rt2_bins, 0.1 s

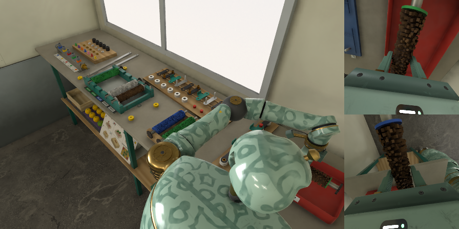R 449 -368 133, -1 0 -100, -100 -3 1, 47. L 531 -35 132, -1 0 -100, 100 3 -1, 47. Base. Camera -200 -121 888, 50 57 -66, 74 -67 -2

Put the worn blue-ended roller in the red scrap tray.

0 128 128 128 128 128 128 186 128 128 128 128 128 128 184 128 126 128
